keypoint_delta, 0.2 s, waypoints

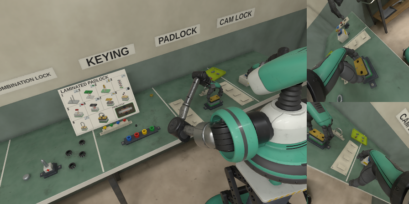R 517 680 955, 1 100 0, -40 0 92, 82, tips 15 -2 124, 24 95 125, 7 95 125, -10 40 66, -22 39 59. L 284 776 956, 1 100 1, -91 1 -41, 63, tips 15 -7 125, 24 -85 126, 6 -85 125, -10 -42 56, -22 -42 51. Camera 1701, -8 62 78, 99 13 0

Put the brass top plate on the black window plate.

R500500500502500496498500504t500500500i500500500m500500500r500500500l501501499 L500502500513500506487501494t501484499i499508500m500508499r500500500l501500500
